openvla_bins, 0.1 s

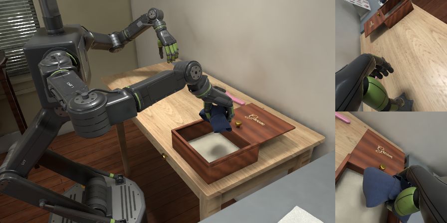R 162 30 910, 6 86 50, 95 -21 25, 10, tips 17 36 123, 22 62 125, 4 61 124, -13 58 122, -28 59 109. L -10 -271 1404, 5 86 51, -51 -42 75, 60, tips 15 -9 124, 21 -84 125, 4 -85 125, -13 -85 122, -28 -87 109. Base. Camera 647, -6 -86 -51

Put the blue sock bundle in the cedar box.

128 132 131 128 128 128 1 128 128 128 128 128 128 128 128 128 128 128 128 128 128 128 128 128 128 128 128 128 159 128 128 128 128 128 128 128 128 128 128 128 128 128 128 128 128 128 128
